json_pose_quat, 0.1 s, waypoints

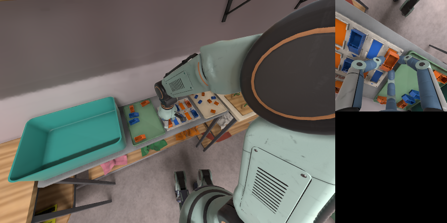R 355 187 44, 0 -1 -100, -33 94 -1, 32, tips 0 -24 147, 21 12 146, -21 12 146. Camera 50 206 592, 56 -3 -83, -6 -100 0
{"arm": {"position": [0.355, 0.187, 0.044], "rotation": [0.002, 0.169, -0.986, 0.004], "gripper": 0.032, "thumb": [0.000, -0.024, 0.147], "index": [0.021, 0.012, 0.146], "middle": [-0.021, 0.012, 0.146]}}

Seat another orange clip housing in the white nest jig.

{"arm": {"position": [0.356, 0.185, 0.042], "rotation": [0.002, 0.170, -0.985, 0.007], "gripper": 0.018, "thumb": [0.000, -0.019, 0.145], "index": [0.016, 0.008, 0.144], "middle": [-0.016, 0.009, 0.144]}}
